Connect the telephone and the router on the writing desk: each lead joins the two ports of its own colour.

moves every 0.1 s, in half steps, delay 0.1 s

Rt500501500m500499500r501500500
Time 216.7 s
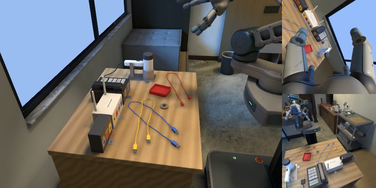C533 R551558488415552511495471595160t500407658i593500658m500593658r407500658e647553442

Rt500510501m500498500r502500500
Rt500531506m500478506r522500506
Rt500535506
Rt500533502m500478505r522500505
Rt500523498m500481503r522500503
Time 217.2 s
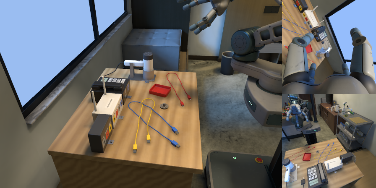C533 R551558488415552511495471595128t500432663i593500658m500579662r421500662e647553442

Rt500516496m500485501r522500502
Rt500512495m500488500r522500501
Rm500491499r522500499
Rm500492499r522500498
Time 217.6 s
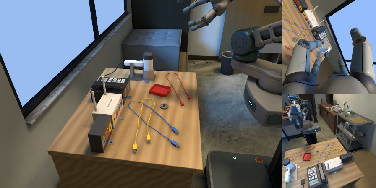C533 R551558488415552511495471595084t500457660i593500658m500560664r445500665e647553442

Rm500492499r521500497
Rm500493498r521500495
Rm500494498r521500494
Ri499500500m500494498r520500493
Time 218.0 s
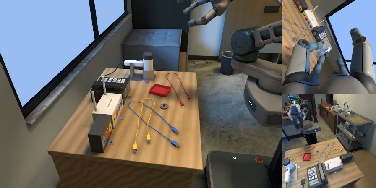C533 R551558488415552511495471595071t500461657i593500658m500551663r470500662e647553442

Ri498500499m500494497r519500491
Ri478500506m500494497r519500490
Rm500494497r518500489
Ri478500505m500495498r517500488
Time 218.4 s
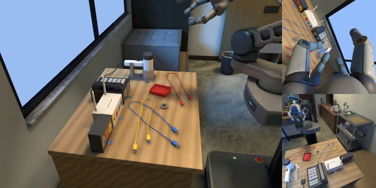C533 R551558488415552511495471595064t500461657i589500658m500544660r493500653e647553442

Ri478500503r516500487
Ri478500502r515500486
Ri478500500r513500486
Ri478500499r510500488
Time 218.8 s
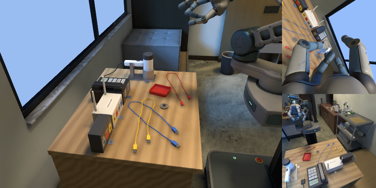C533 R551558488415552511495471595059t500461657i561500664m500539658r512500639e647553442

Ri478500497r506500490
Ri479500496r504500492
Ri479500495r502500493
Ri480500494r502500493
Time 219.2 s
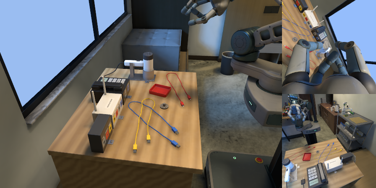C533 R551558488415552511495471595059t500461657i536500662m500539658r522500626e647553442

Ri480500492r501500493
R496504495501496498500i481500491r501500493
R491512488502490497500i481500490r501500492
R484522479501484494500i482500490r502500491
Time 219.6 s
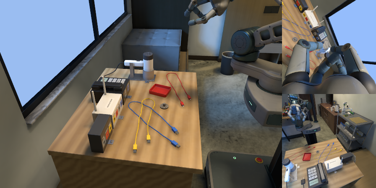C533 R551558488416552511494471595059t500461657i518500657m500539658r522500619e647552442

R477532473502476489500i482500489r502500490
R471538467503470488500i483500489r502500491
R468542460504466486500i483500488r501500491
R467544458504466486500i484500487r500500491
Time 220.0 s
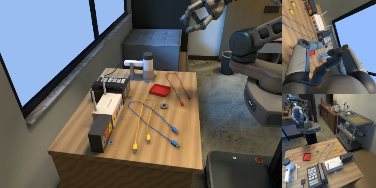C533 R546564482419558498476470592059t500461657i504500649m500539658r524500607e645547444

R464544458504466486500i485500486
R464544458504464486500i487500487
R466544459504464486500i491500488
R468544460504466486500i493500490
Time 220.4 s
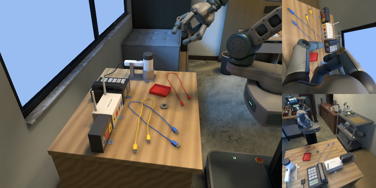C533 R539574472428567479450472582059t500461657i488500636m500539658r523500598e639536450

R466544459505466487500i494500490
R464544458505466487500i495500492
R464544458504466486500
R465544457504466486500
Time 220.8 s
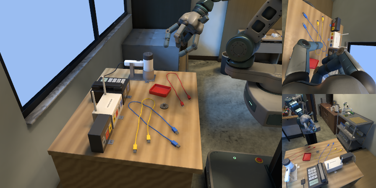C533 R532584463443574465428476565059t500461657i485500628m500539658r523500597e628526459

R465544457504466486500
R463548453504466486500
R457554450503466488500
R453560442504468489500
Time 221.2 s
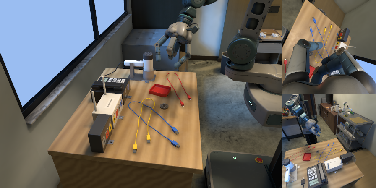C533 R525594453463581454411483543059t500461657i484500627m500539658r523500597e611520468

R449564436504472489500
R449566433502478492500
R448568435501484494500
R448568435502490497500
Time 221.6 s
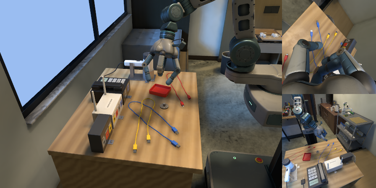C533 R515608440480584450403491523059t500461657i484500627m500539658r523500596e588522470

R447570432500494500500
R449570433500496500500
R451568437500498500500
R454568441501496498500
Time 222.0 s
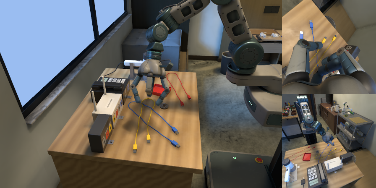C533 R504623426486585449401494516059t500461657i484500627m500539658r523500596e570530465

R456568444501490498500
R458570453502486497500
R461568459501484494500
R471558467501486494500
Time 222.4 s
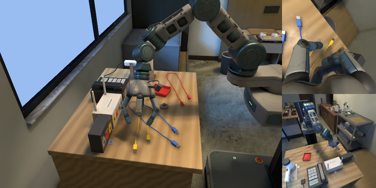C533 R495639414493586450400496508059t500461657i484500627m500539658r523500596e555543458

R479544476500488496500
R489524487
R495508497500498500500
hold
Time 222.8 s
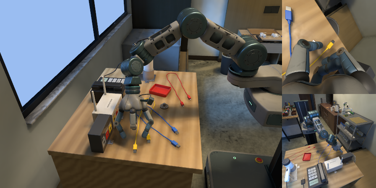C533 R490649408501587450400500498059t500461657i484500627m500539658r523500596e546555455

hold
R500500500
hold
Rt500513500m500489500
Rt500515500m500491502
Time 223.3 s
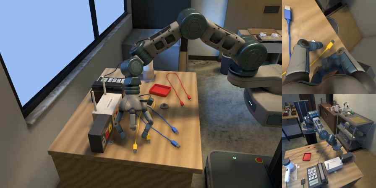C533 R490649408501587450400500498059t500461657i484500627m500539658r523500596e546556455

Rm500491501
Rm500489500
Rm500489498
hold
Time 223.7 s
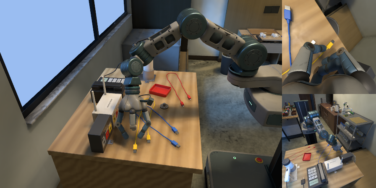C533 R490649408501587450400500498032t500476657i484500627m500527659r523500596e546556455

hold
hold
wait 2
R502508485
R504516472499502502500
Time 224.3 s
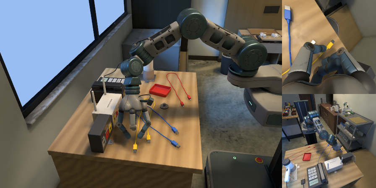C533 R490649408501587450400500498025t500476657i484500627m500520657r523500596e546556455

R504526472
R502528485
R500526496
R501522498
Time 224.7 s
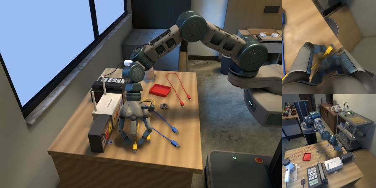C533 R491654403500586450400500499025t500476657i484500627m500520657r523500596e545557452

R501512498
hold
Rt500499501m500500501
Rt500498501
Rt500509501m500492500
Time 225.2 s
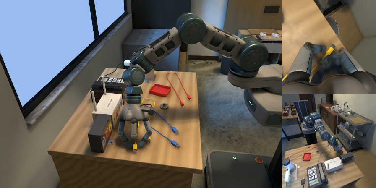C533 R491656403500586450400500499025t500476657i484500627m500520657r523500596e544559452

Rt500517498m500487496
Rt500515499m500487495
R497506501
Rt500505499m500490496
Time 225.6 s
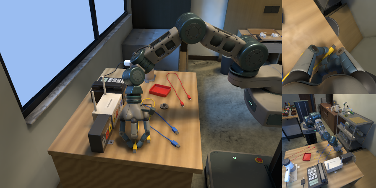C533 R491656403500586450400500499010t500485659i484500627m500515657r523500596e545559452

Rt500505498m500490495
hold
hold
hold
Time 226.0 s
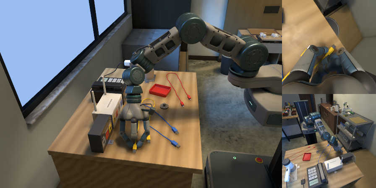C533 R491656403500586449400500499010t500485659i484500627m500514657r523500596e544559452

hold
R498490503502506501500
R498474508500512500500m501490495
R499458513500518500500m501490495
R501454522500526500500
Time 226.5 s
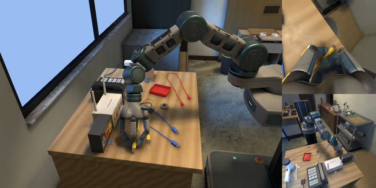C533 R491653403498586450400500503010t500485659i484500627m500514657r523500596e546556452

R501464522498532499500m501491496
R501476522498536499500m501491496
R501486522498536499500m501491495
R502490520499536497500m501490495
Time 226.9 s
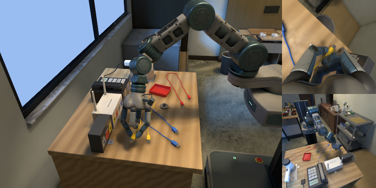C533 R491646407489586450402500522011t500485659i484500627m500514657r523500596e552546454

R502496520499536497500
R501498519498536499500
R501500519500536500500
R501500522500538500500
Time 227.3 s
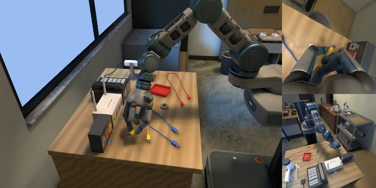C533 R491644412476586454414502550010t500485659i484500627m500514657r523500596e557540453

R501500522499538497500
R501500522499536497500
R501500522498536499500
R501500522500536500500
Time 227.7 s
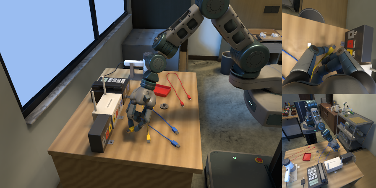C533 R491645417465586462431504572010t500485659i484500627m500514657r523500596e561537451

R501500522500536500500
R500500521498536499500
R500500523499538497500
R499500522499538497500
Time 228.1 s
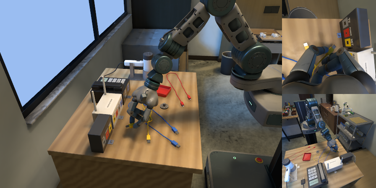C533 R490645422457586472452505588010t500485659i484500627m500514657r523500596e565534448

R497500521498536499500
R494502522500536500500
R490504522501536498500
R484504519500536500500
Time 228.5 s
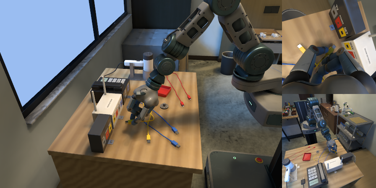C533 R490645427452586484478506597010t500485659i484500627m500514657r523500596e567533444

R477508516498534499500
R472510516498530499500
R471510511500522500500
R476508505500516500500
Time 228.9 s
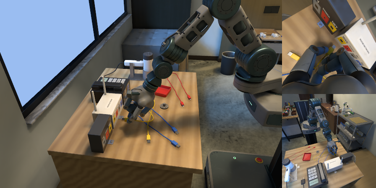C533 R485646431450586495503508600010t500485659i484500627m500514657r523500596e565536440

R486504501
hold
hold
hold
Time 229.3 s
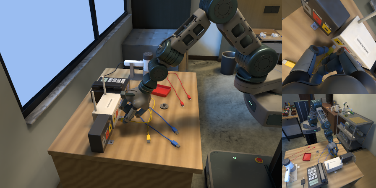C533 R481647432450586498510508599010t500485659i484500627m500514657r523500596e563538439

hold
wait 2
R489498503
R478498506503500499500
R475498507
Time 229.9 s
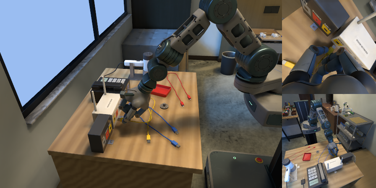C533 R480647433450586498510507599010t500485659i484500627m500514657r523500596e562538439

R482498503
R486500504
R486500504
R485500505
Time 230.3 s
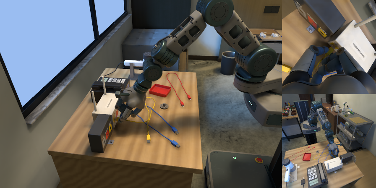C533 R476647433450587499510506599010t500485659i484500627m500514657r523500596e560540439

R485500505
R489502503
hold
hold
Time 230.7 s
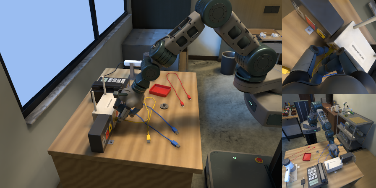C533 R475648433450587499509506599010t500485659i484500627m500514657r523500596e559541439

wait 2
Rt500488498m500508500
hold
Rt500488497m500508500
Rt500491499m500506500
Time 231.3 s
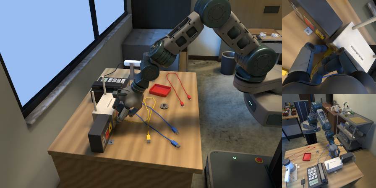C533 R474648434450587499510506599025t500475658i484500627m500519657r523500596e559541440

Rt500499500m500501500
Rt500503501m500499501
Rt500505501
hold
